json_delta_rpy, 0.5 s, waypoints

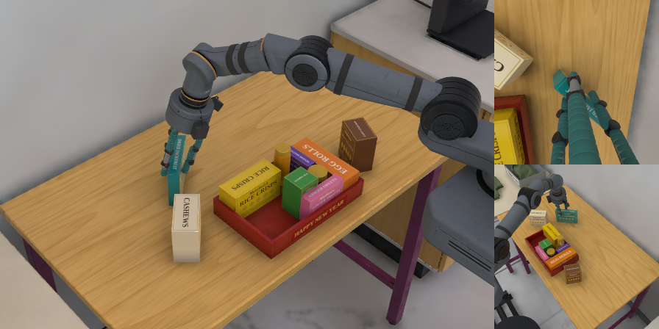R 720 344 100, 19 20 -96, 68 68 27, 48. Base. Camera -321 1092 1216, 54 -52 -66, -68 -73 2

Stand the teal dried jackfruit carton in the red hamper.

{"arm": {"position": {"x": 0.4, "y": 0.9, "z": 31.0}, "rotation": {"roll": 0.1, "pitch": -0.1, "yaw": 0.0}, "grip": 0.30}, "base": {"forward": 0.0, "left": -0.2, "turn_left": 0.0}}
